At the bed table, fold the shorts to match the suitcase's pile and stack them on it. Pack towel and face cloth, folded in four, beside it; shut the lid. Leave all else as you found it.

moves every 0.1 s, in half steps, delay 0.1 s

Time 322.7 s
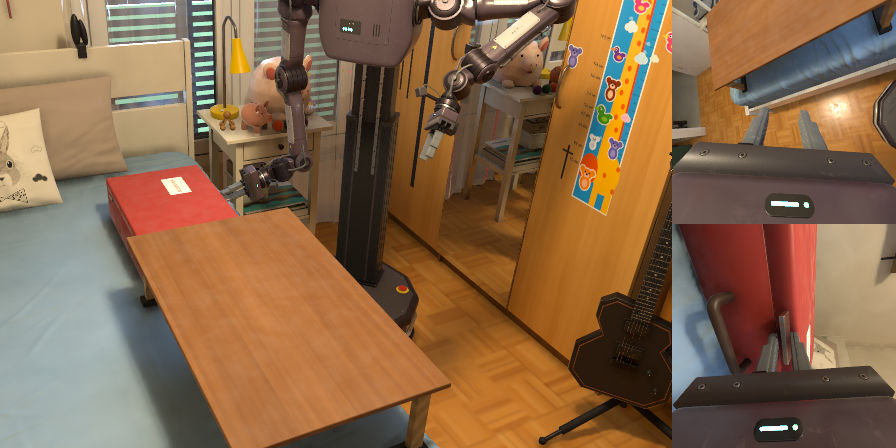C529 R421766762416529454475404486016e472674804 L570683677465576446483552584040e655588740

R504498505
R507496507500500500509
R510494510
R515490510500500500510
R521486512
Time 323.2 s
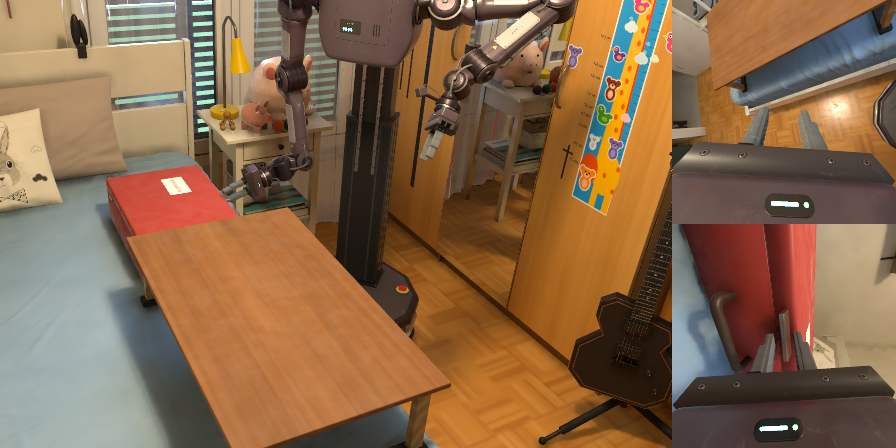C529 R423765763416529454475404486024e472674806 L570682677465576446483552584040e655588740

R526482516498500499511
R526474518e498486545
R524468517500500500507e497482552
R520464514503500495500e483474562
R514462512505500489508e469464568
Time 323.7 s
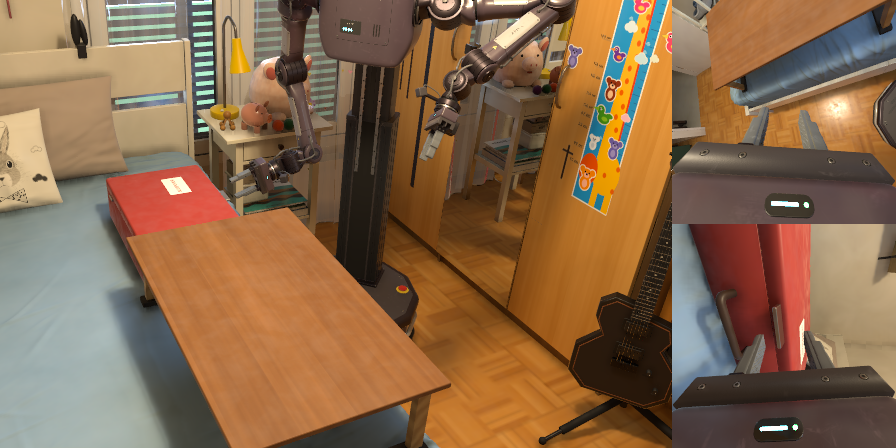C529 R430758767416530455473405486052e470669820 L570683677465576446483552584040e655588740

R512458511508500486500e468458570
R512454511508500486507e471454568
R512448511508498486500e478450565
R512444511506498485508e488446565
R509438511506500485500e495442563
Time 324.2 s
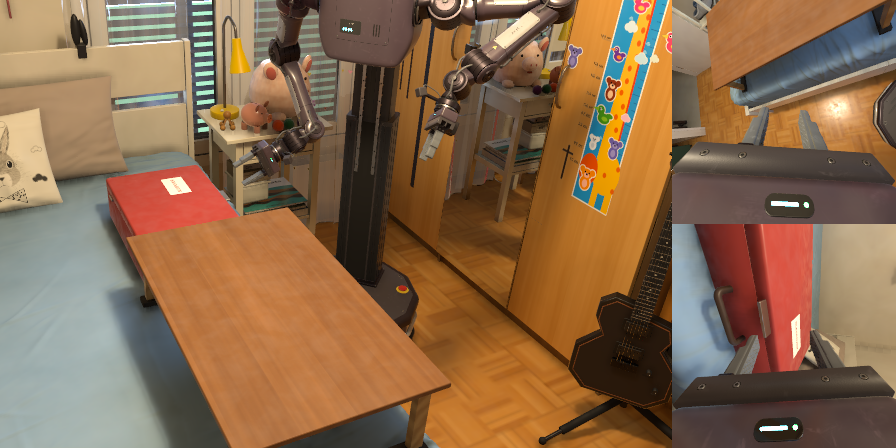C529 R434747770421543457462410479067e464659836 L570682677465576446483552584040e655588740

R505432511508500486507e486442554
R503428510506500487500
R503424510506500487508
R500420510508500486500
R499422509508500486500
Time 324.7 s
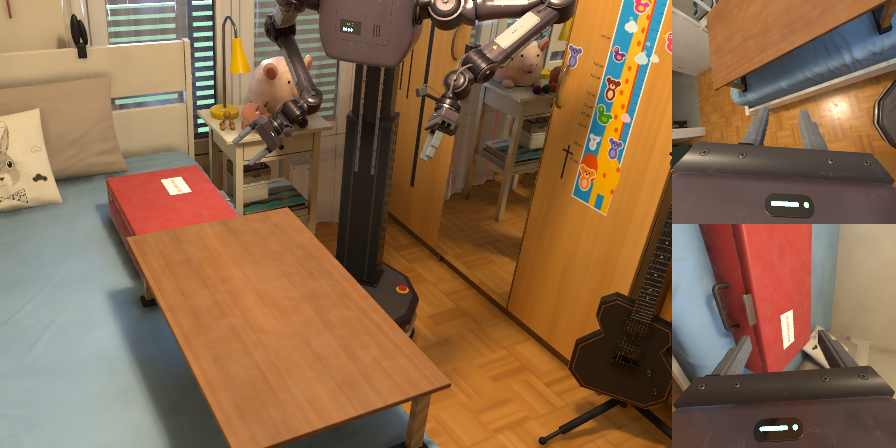C529 R435728773428557461450418472090e458643850 L570682677465576446483552584040e655588740

R498450506
hold
hold
hold
R502500501498500499500
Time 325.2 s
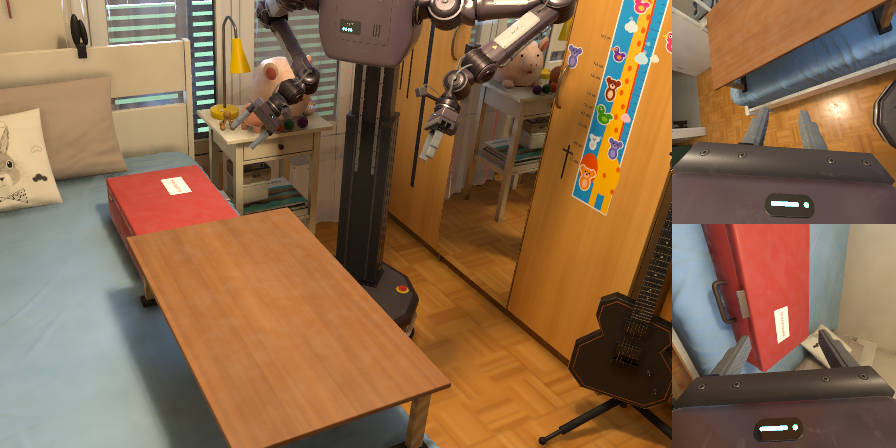C529 R435717774431563463445422469090e452634853 L570682677465576446483552584040e655588740

hold
R499500502
hold
hold
hold
